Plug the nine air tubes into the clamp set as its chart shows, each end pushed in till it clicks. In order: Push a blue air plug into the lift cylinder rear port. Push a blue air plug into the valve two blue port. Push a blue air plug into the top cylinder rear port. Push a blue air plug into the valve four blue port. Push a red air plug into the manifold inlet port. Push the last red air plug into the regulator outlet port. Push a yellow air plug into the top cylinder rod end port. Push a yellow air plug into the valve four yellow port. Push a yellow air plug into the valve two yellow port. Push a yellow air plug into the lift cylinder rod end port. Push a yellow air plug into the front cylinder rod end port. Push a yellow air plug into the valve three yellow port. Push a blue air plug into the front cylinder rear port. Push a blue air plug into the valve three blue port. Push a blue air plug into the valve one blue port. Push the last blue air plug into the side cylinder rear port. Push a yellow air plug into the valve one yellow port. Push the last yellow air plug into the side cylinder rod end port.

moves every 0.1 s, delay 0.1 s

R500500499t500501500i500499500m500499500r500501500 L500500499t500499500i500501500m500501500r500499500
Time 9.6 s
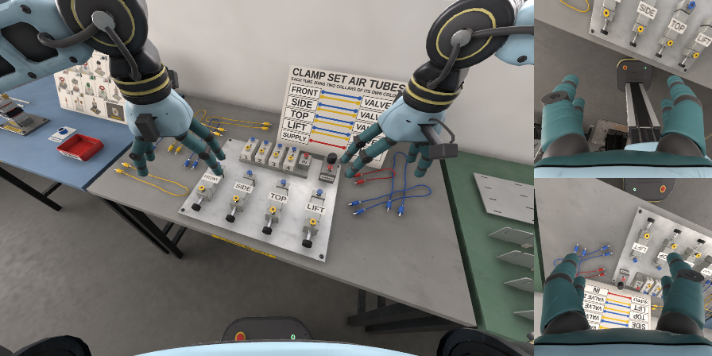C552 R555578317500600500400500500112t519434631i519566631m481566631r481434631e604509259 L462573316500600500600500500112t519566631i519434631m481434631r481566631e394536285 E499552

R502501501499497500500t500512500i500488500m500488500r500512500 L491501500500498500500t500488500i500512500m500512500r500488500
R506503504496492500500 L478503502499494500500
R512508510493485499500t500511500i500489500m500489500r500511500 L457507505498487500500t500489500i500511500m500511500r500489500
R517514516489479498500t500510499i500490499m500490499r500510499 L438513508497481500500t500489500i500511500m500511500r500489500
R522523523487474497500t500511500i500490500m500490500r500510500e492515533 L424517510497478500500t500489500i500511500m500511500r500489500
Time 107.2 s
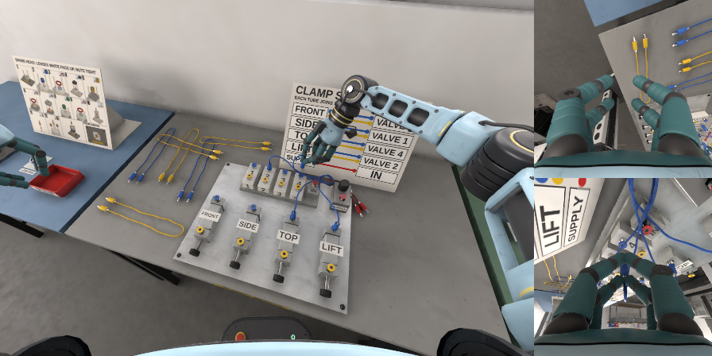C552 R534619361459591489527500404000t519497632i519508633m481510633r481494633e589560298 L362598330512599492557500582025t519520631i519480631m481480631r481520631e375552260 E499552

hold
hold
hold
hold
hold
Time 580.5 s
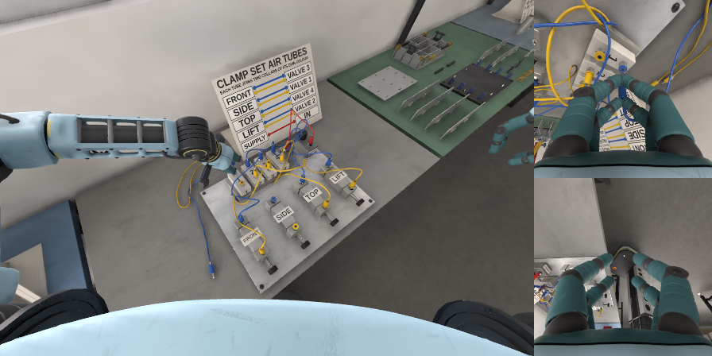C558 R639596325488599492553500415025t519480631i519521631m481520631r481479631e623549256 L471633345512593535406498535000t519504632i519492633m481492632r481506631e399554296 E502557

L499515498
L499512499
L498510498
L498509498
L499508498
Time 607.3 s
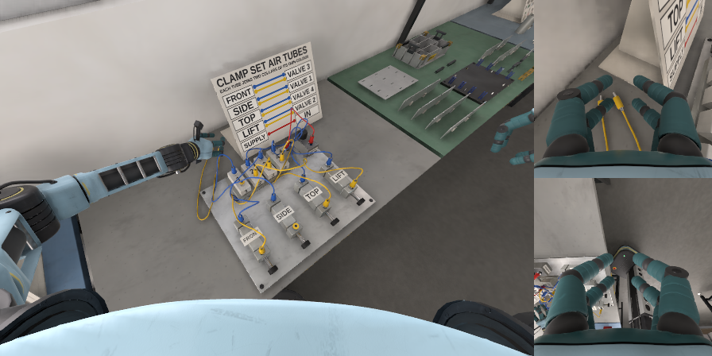C558 R639595325488599492553500415025t519480631i519521631m481520631r481479631e623548256 L454647382535555576591500458026t519521631i519479631m481479631r481521631e395584283 E502557

L499527498t500497499i500505499m500504499r500496499
L498530498t500494498i500510497m500510497r500490497
L498526498t500503502i500496502m500496502r500504502
L499520498r500504502
L500514498t500504502i500493502
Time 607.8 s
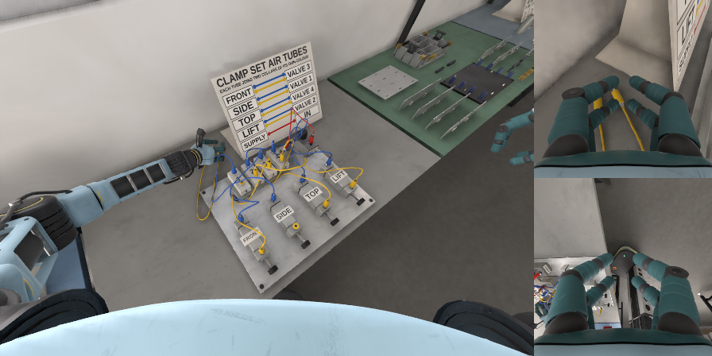C558 R639595325488599492553500415025t519480631i519521631m481520631r481479631e623548256 L454656382535555576591500458012t519515629i519488629m481487629r481513629e399591281 E502557

L499509499
L499505499i500498500
hold
hold
L499501499r500501500
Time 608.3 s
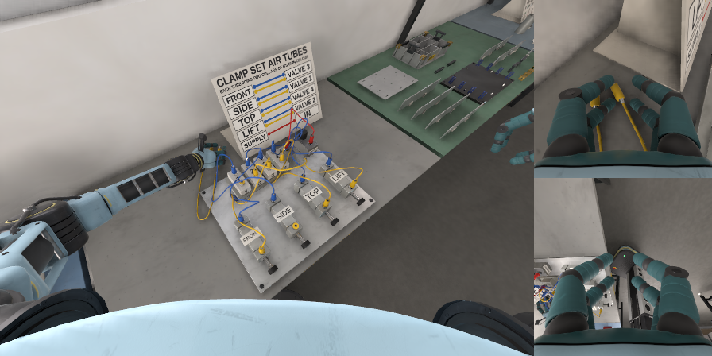C558 R639595325488599492553500415025t519480631i519521631m481520631r481479631e622548257 L454660382535555576591500458022t519519631i519481631m481481631r481518631e401594281 E502557

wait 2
Lt500494500i500505500m500505500r500496500
hold
Lt500494500i500505500
Lt500494500i500505500m500506500r500495500
Lt500494500i500505500m500506500r500495500
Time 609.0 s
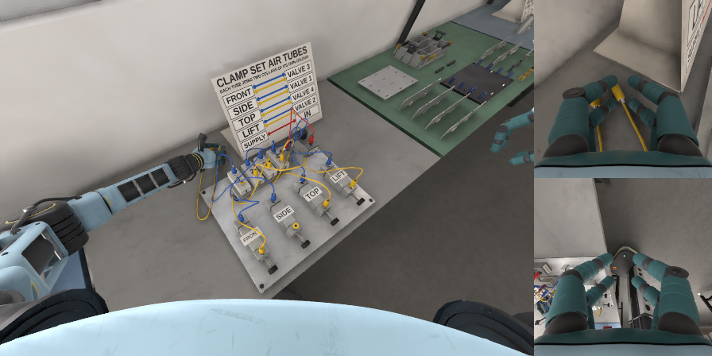C558 R639595325488599492553500415025t519480631i519521631m481520631r481479631e623548257 L454660382535555576591500458010t519512631i519486631m481484632r481515631e402594281 E502557

L500501499500500499500t500494500i500505500m500506500
Lt500494500i500505500m500507499r500495500
Lt500494500i500505500m500507499r500495500
Lt500494500i500505500m500507499r500495500
Lt500495499i500506500m500507499r500495500
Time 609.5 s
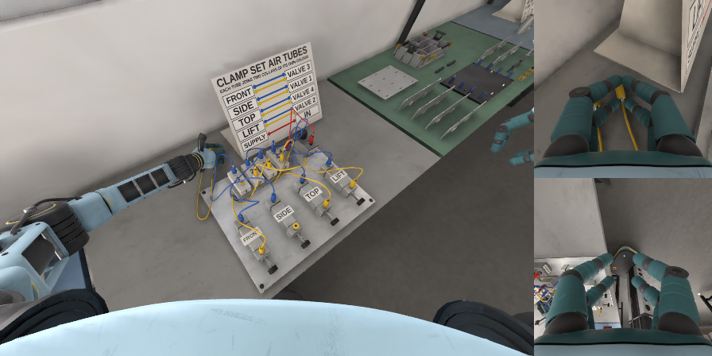C558 R639595325488599492553500415025t519480631i519521631m481520631r481479631e623548257 L454660382535554576591500459000t519505632i519491632m481489632r481509631e402594281 E502557

L500499498i500507499m500506499r500495500e501504497
L500495498i500508499m500507499r500494500
L500487498i500508498m500508499r500493499
L499478499i500508498e492495497
L499477499t500494497i500509496m500508496r500493496
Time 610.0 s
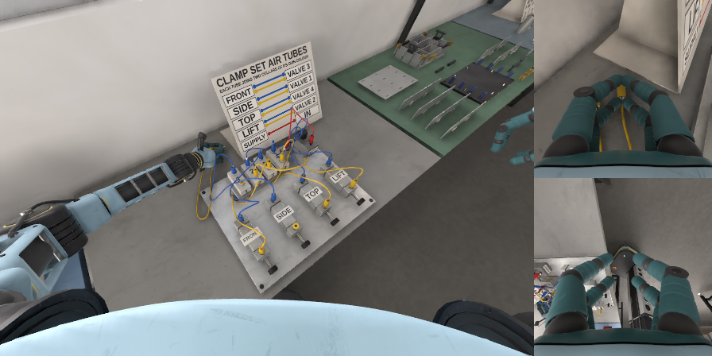C558 R639595325488599492553500415025t519480631i519521631m481520631r481479631e622548256 L454656382535555576591500459000t519505633i519493633m481491634r481507633e400594279 E502557

L499484499t500489495i500515493m500515493r500486493
Lt500485492i500522488m500521488r500479488
Lt500483491i500525486m500524487r500477487
hold
Lt500485492i500522487m500521489r500480489
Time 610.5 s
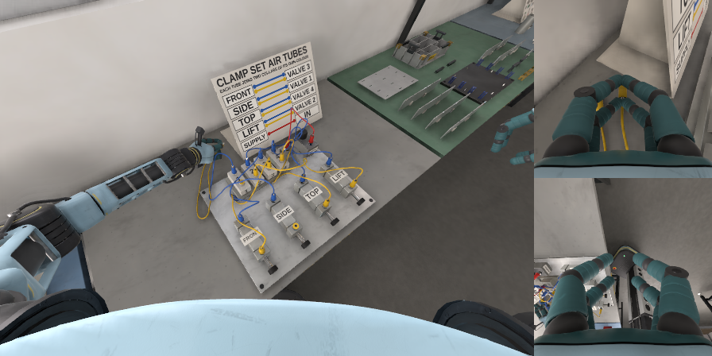C558 R639595325488599492553500415025t519480631i519521631m481520631r481479631e623548256 L454653382535555576591500459000t519504632i519493633m481492632r481505632e399593279 E502557

Lt500484492i500524487m500522488r500479489
Li500524486m500523487r500478488
hold
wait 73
L499491499
L499481498e495498497
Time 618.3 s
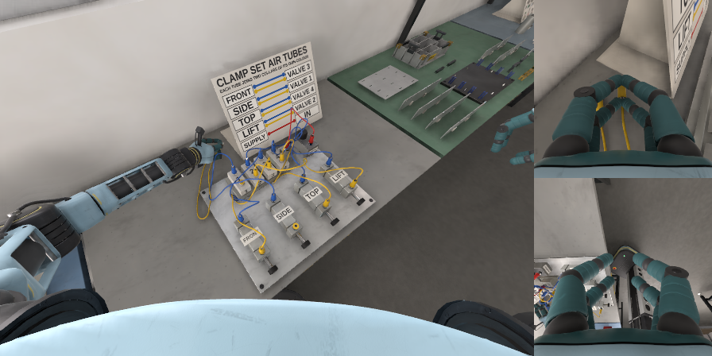C558 R639595325488599492553500415025t519480631i519521631m481520631r481479631e623548256 L454653382535555576591500458000t519504632i519494633m481492632r481505632e398593279 E502557

L500461497e488490496
L502447495499501500500e483481498
L504445494497505502500e481470505
L506453493494509503500e484464512
L506467492491513505500
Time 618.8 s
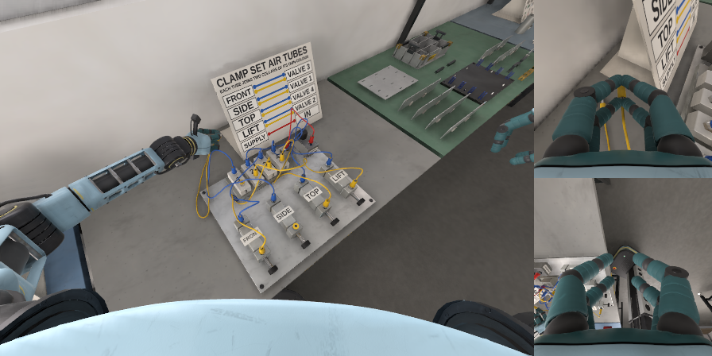C558 R639595325488599492553500415025t519480631i519521631m481520631r481479631e623548257 L455636381536556575590500456000t519504632i519494633m481492632r481505632e392585279 E502557

L506475492489515506500
L507480491488518508500
L509481490486520509500
L512481487486522511500t500485493i500522488m500520489r500481490
L514482485486523512500t500490495i500515492m500514493r500488494
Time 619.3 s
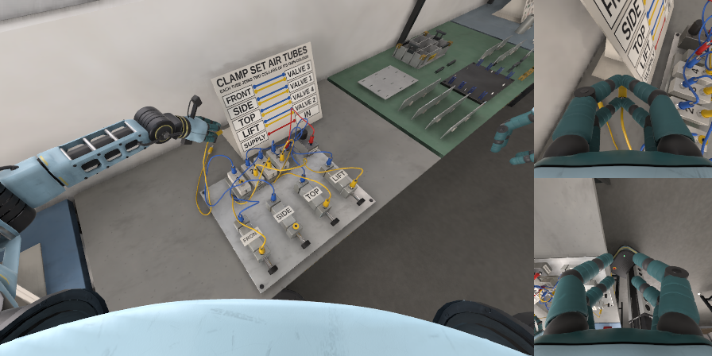C558 R639595325488599492553500415025t519480631i519521631m481520631r481479631e623548256 L458626377544571555578501437000t519504632i519494633m481492632r481504632e391574285 E502557

L515483484487524513500t500491496i500513494m500512495r500490495
L515485482487523513500
L516486481488523514500
L516488479489523515500
L517489478491523516500
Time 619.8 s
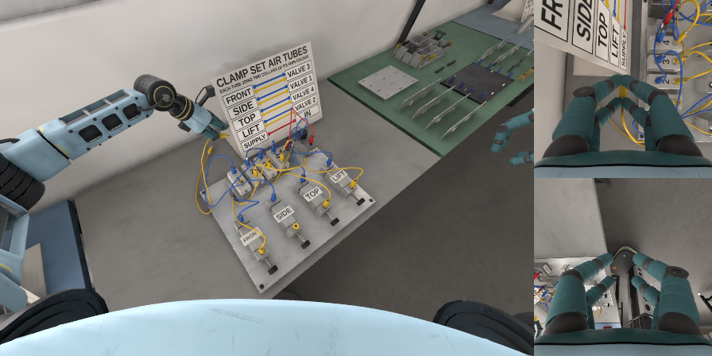C558 R639595325488599492553500415025t519480631i519521631m481520631r481479631e623548256 L464620370542586527553500415000t519504632i519493633m481492632r481505632e398569293 E502557

L517491477492523517500
L518492477493522517500
L517494476494522518500
L517496476495522518500
L516497475496523519500
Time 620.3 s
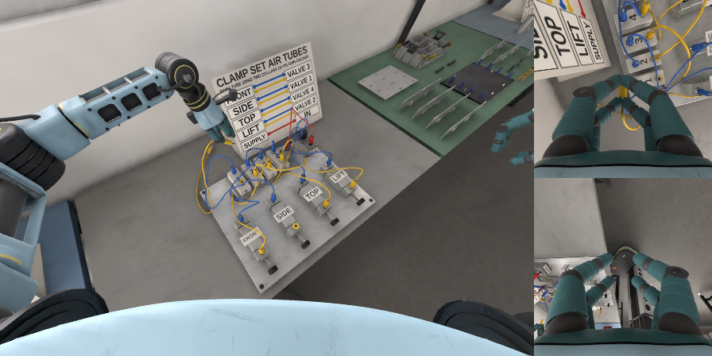C558 R639595325488599492553500415025t519480631i519521631m481520631r481479631e622548256 L471617360525596507524501403000t519504632i519493633m481492632r481505632e406564300 E502557

L516498475497523519500
L515498476498522519500
L515500476500522518500e524486512
L514501477501522518500
L512502478502522518500i500515493m500513494r500489495
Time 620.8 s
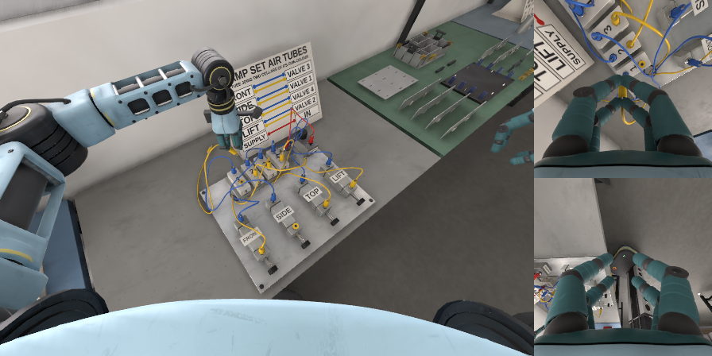C558 R639595325488599492553500415025t519480631i519521631m481520631r481479631e622548256 L477617350500600501491501400000t519504632i519493633m481492632r481505632e416559305 E502557

L511503478503522518500t500490495i500516492m500514493r500487494
L509504480505522517500t500489495i500517492
L508505481506523517500i500518491m500516492r500486493
L507507482507522517500t500491496i500514494m500512495r500490495
L506510482507521516500
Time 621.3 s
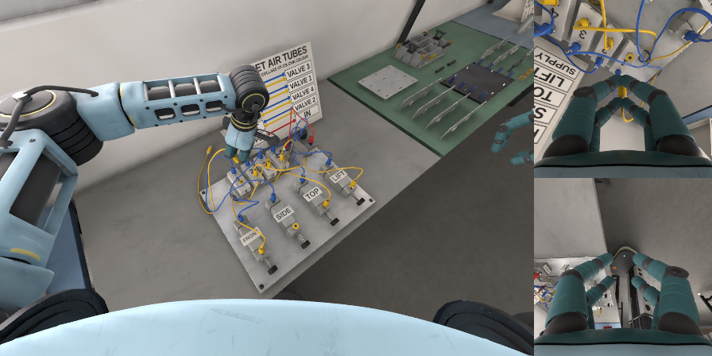C558 R639595325488599492553500415025t519480631i519521631m481520631r481479631e622548256 L481619342476597511460501409000t519504632i519493633m481492632r481505632e424557307 E502557

L506516484506517513500
L505523487504512508500i500515493m500513494r500489495
L503526491502507504500t500490495i500516492m500514493r500488494
L501524495t500489495i500517492m500515493r500486494
L499515497t500488494i500519491m500516492r500485492
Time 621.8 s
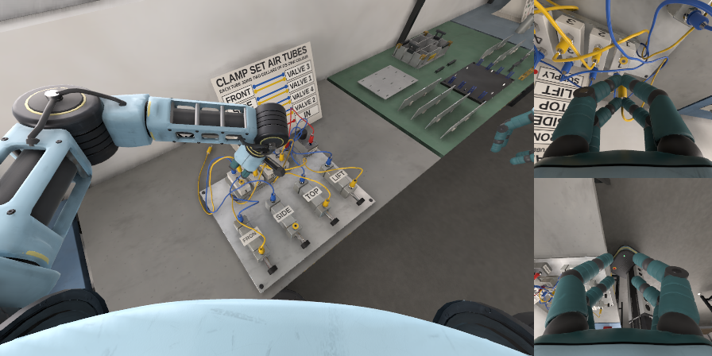C558 R639595325488599492553500415025t519480631i519521631m481520631r481479631e622548256 L483626338466591524442500418000t519504632i519493633m481492632r481505632e428558308 E502557

Lt500490495i500516492m500514493r500488494
L499501499501500500500t500491496i500514494m500512495r500490495
L499500499
hold
Li500515493m500513494r500489495
